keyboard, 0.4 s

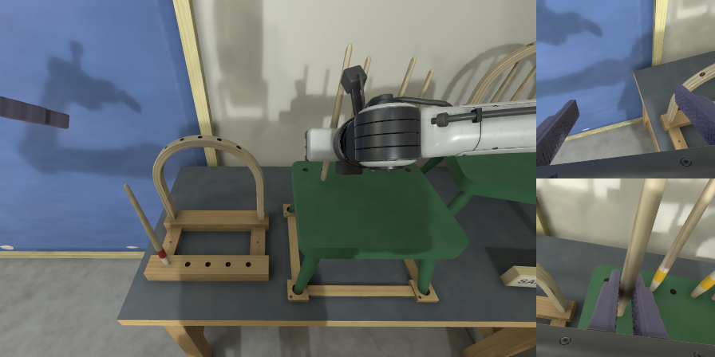R 123 305 427, -1 63 78, 100 0 2, 15. L -413 201 378, 10 65 76, 99 0 -14, 128. Base. Head 0 42. Camera 603, 0 67 74, 100 0 0

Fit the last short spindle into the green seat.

R> d15 f12 w54 e1 x15
